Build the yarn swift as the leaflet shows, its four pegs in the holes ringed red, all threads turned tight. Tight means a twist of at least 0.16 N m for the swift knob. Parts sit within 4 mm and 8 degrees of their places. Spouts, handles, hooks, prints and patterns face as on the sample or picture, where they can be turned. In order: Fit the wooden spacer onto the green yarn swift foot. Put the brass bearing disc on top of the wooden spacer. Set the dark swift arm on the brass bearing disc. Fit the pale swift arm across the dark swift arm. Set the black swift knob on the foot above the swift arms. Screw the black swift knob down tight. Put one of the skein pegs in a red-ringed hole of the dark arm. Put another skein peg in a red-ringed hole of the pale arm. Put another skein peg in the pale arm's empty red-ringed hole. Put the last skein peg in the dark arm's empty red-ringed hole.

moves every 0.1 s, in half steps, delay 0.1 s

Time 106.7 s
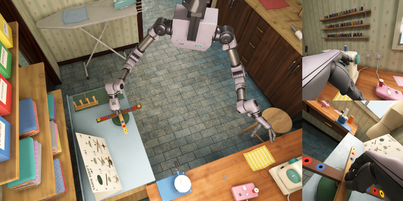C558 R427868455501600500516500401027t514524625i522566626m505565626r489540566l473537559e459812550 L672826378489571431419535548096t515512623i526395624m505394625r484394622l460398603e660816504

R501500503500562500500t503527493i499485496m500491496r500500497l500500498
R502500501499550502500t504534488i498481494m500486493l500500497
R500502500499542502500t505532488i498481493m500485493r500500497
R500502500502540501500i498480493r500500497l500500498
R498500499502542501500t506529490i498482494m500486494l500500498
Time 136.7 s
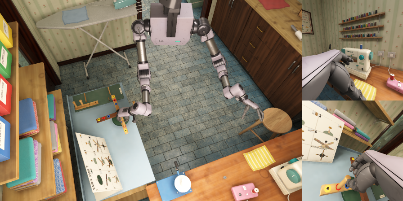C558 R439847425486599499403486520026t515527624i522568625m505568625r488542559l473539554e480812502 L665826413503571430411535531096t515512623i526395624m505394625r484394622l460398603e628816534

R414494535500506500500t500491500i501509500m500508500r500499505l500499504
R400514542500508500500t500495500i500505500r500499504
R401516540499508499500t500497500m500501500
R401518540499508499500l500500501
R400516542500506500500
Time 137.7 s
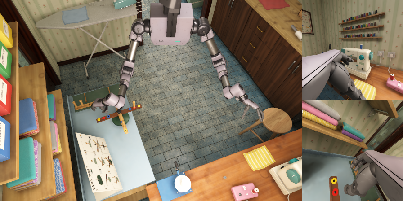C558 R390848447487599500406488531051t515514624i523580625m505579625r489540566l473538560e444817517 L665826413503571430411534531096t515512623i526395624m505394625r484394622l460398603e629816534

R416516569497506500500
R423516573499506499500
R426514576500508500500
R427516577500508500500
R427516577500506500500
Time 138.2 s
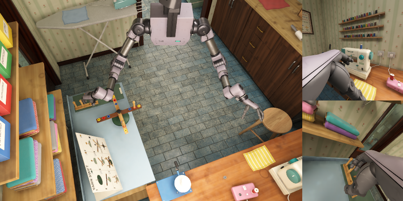C558 R368853466487599499408488538051t515514624i523580625m505579625r489540566l473538560e425814535 L665826413503571430411534531096t515512623i526395624m505394625r484394622l460398603e629816534

R426516579500506500500
R429518576499506499500
R442532564499506499500
R460544545500504500500
R480548522
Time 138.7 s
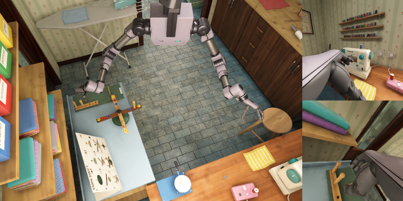C558 R349859486488599499410489543051t515514624i523580625m505579625r489540566l473538560e410804552 L665826414503571430411534531096t515512623i526395624m505394625r484394622l460398603e629816534

R495542509
R500524500
hold
hold
hold
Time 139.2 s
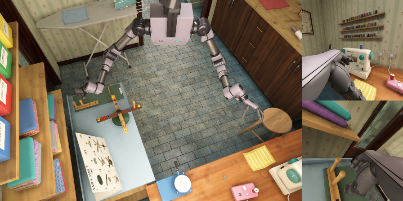C558 R347867489488599500411489544051t515514624i523580625m505579625r489540566l473538560e413807551 L665826413503571430411535531096t515512623i526395624m505394625r484394622l460398603e628816534

hold
R497510497500502500500t500502500i500498500m500498500
R494524492t500505500i500495500m500495500
R492538488m500495500
R492546485t500505500i500495500m500495500
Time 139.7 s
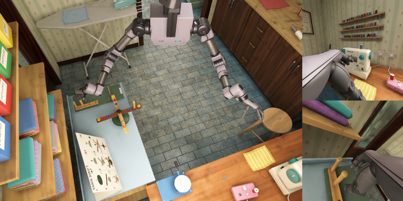C558 R346870488488599500411489544045t515517624i523577625m505576625r489540566l473538560e414808548 L665826413503571430411535531096t515512623i526395624m505394625r484394622l460398603e628816534

R492544485t500504500i500495500m500495500
R494536486499502501500t500504500i500495500m500495500
R494528489t500504500i500495500m500495500
R497522492t500504500i500495500m500495500
R498512496t500504500i500495500m500495500
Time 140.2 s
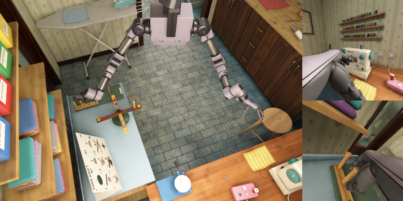C558 R344880485488599499412489545031t515523624i522569625m505568625r489540566l473538560e420811536 L665826413503571430411535531096t515512623i526395624m505394625r484394622l460398603e628816534

Rt500504500i500495500m500495500
R500500500t500504500i500495500m500495500
Rt500504500i500495500m500495500
Rt500504500i500495500m500495500
Rt500504500i500495500m500495500
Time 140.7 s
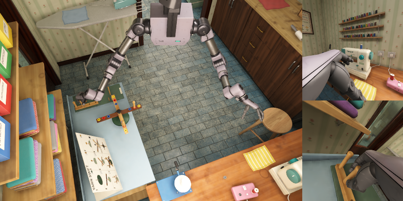C558 R344881484487599499412489545018t515529624i522561625m505560626r489540566l473538560e421811534 L665826413503571430411535531096t515512623i526395624m505394625r484394622l460398603e628816534

Rt500504500i500495500m500494500
Rt500505500i500495500m500494500
Rt501500500i500500499m500494500
Rt501507498i500496498m500497498
Rt502520493i499491496m500493495r500500498l500500498
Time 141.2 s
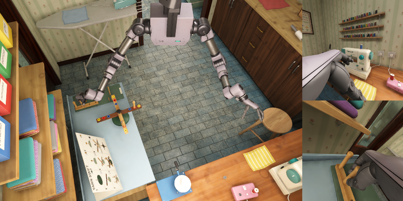C558 R343881484487599499412489545011t515530625i521558625m505554626r489540566l473538560e421811534 L665826413503571430411535531096t515512623i526395624m505394625r484394622l460398603e628816534

Rt502524491i499489496m500492494r500500497
R500498500500498500500t502522492i499488496l500500497
R500492500500494500500r500500497
R501482501500488500500r500500497l500500498
R511464502500480500500i499487495l500500498
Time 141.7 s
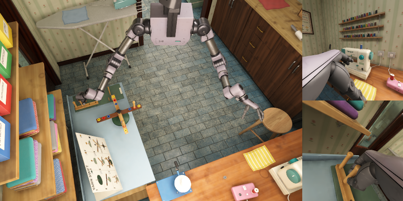C558 R344880484487599499410489542007t515534624i521558625m505553625r489540562l473538557e421811536 L665826413503571430411535531096t515512623i526395624m505394625r484394622l460398603e628816534

R527452503500474500500r500500497l500500498
R561454501500474497500t502522492i499486495m500491496l500500498
R591462501500480497500t503525490i499485494m500490495r500501497l500501498
R605468503500484500500t503528488i499483493m500489494l500501498
R605470503500484500500t503529487i499482492m500488493r500501498l500501498
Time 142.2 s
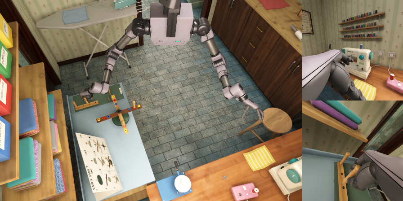C558 R359869485488599496403489523007t515534624i521558626m505553625r488541558l473538553e416810556 L665826413503571430411535531096t515512623i526395624m505394625r484394622l460398603e628816534

R603470502500484497500r500501499l500501498
R601470502500484497500t504528488r500501499
R603468502501484499500
R605468503501486499500
R606468502500486500500
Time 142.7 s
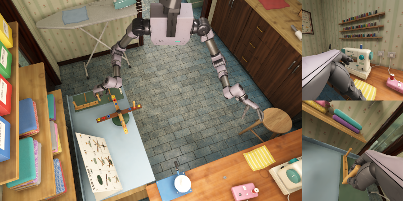C558 R387860485489599495401489508006t514534624i521557625m505553625r488542556l472540551e423814568 L665826413503571430411535531096t515512623i526395624m505394625r484394622l460398603e628816534

R603472502500484500500
R599476501500484497500
R591482501500488497500
R559504500500492500500
R527526500
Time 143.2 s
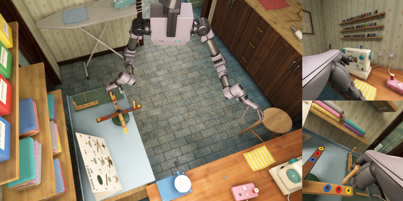C558 R413854486490599493401490495006t514534624i521557625m505553625r488542556l472540551e446825571 L665826413503571430411535531096t515512623i526395624m505394625r484394622l460398603e628816534

R507522501t504525489i499484493m500489494r500501500l500501500
R500508500t503520493i499487495m500492496
hold
Ri499486495
hold
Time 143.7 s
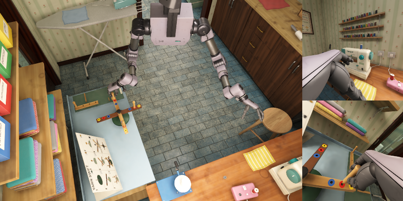C558 R415857486490599493401489494007t514534624i521558625m505553625r488543556l472540551e452827571 L665826413503571430411535531096t515512623i526395624m505394625r484394622l460398603e628816534

hold
R500502500
R501506501499498501500
R500508503
R500508503497498500500
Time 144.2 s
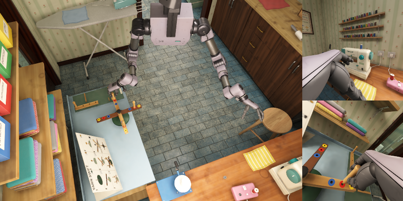C558 R415858486489599493401489494007t514534624i521557626m505553625r488543556l472540551e453827572 L665826413503571430411535531096t515512623i526395624m505394625r484394622l460398603e628816534

R499508501
R500510500
R501510501
R501510501
R500510500
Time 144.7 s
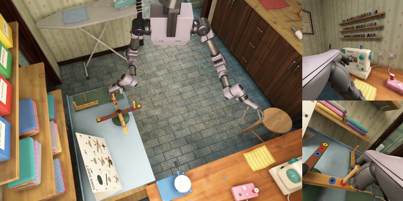C558 R415860486489599491401489493007t514534624i521557626m505553625r488543556l472540551e453827573 L665826413503571430411535531096t515512623i526395624m505394625r484394622l460398603e628816534

R500510500
R500510500
R500512500
R500512500
R500512500t504522492i499485494
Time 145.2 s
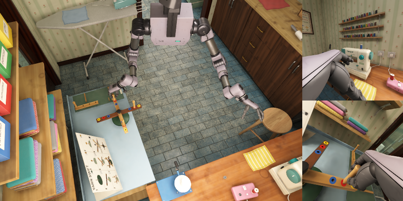C558 R415863486489599491401489493007t514534624i521557626m505553625r488543556l472540551e454827574 L665826413503571430411535531096t515512623i526395624m505394625r484394622l460398603e628816534

R501514501t504525490i499484493m500491495
R501514501t504527488i499482492m500490494
R501516501t504529487m500489494
R501516501
R501516501t504528488i498481492
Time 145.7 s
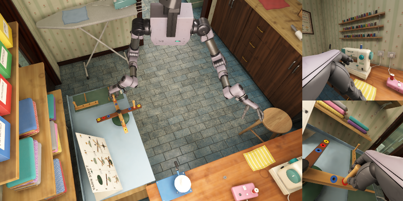C558 R415866486489599491401488493006t515535624i521558626m505553625r488543556l472540551e454827574 L665826413503571430411535531096t515512623i526395624m505394625r484394622l460398603e628816534

R501516499500500500500
R501516499
R503500500
hold
hold
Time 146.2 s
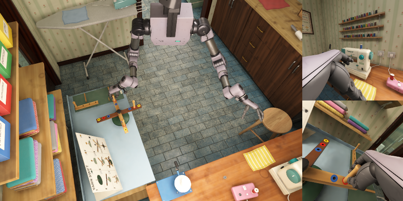C558 R415866486489599491401488493006t515535624i521558626m505553625r488543556l472540551e455827574 L665826413503571430411535531096t515512623i526395624m505394625r484394622l460398603e628816534

hold
hold
hold
R501496499
R501490499
R500488500t504524490i498481492m500490495
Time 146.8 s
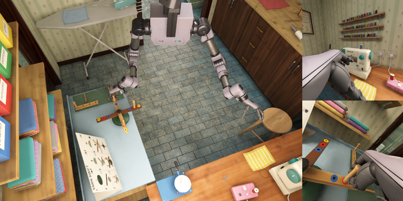C558 R415866486489599492401488493006t515535624i521558626m505553625r488543556l472540551e455827574 L665826413503571430411535531096t515512623i526395624m505394625r484394622l460398603e628816534

R500490500t503518493i499484493m500493496
hold
hold
Rt503520493i499485494m500494497
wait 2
Rt502510497i499492497m500497498
R500500500500502500500t500500499i500499500m500499500
Rt500499500i500501500m500501500
